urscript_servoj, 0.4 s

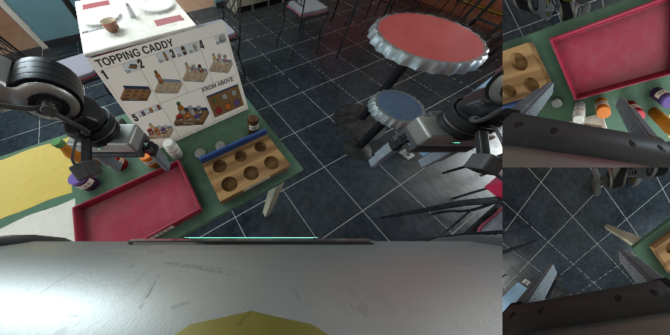R joints 14 90 -21 130 -94 85 -140, 301 -350 191, 0 0 -100, 0 100 0, 110. L joints -40 124 19 135 -89 54 -118, 301 268 173, 0 0 -100, 0 100 0, 110. Torso joints 476. Base. Head 0 62. Camera 105 -1 530, 47 0 -88, 0 -100 0
servoj([0.2371, 1.5745, -0.3581, 2.2728, -1.6439, 1.4762, -2.4372]) # right
rq_move(0) # right
servoj([-0.6930, 2.1621, 0.3282, 2.3627, -1.5495, 0.9436, -2.0564]) # left
rq_move(0) # left
set_torso([0.476])
set_base([0.000, 0.000, 0.0000])
set_head([-0.0002, 1.0814])

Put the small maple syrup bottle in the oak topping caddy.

servoj([0.2361, 1.5812, -0.3597, 2.2769, -1.6420, 1.4692, -2.4351]) # right
servoj([-0.6910, 2.1613, 0.3267, 2.3647, -1.5507, 0.9447, -2.0556]) # left
set_base([0.033, 0.003, 0.2010])
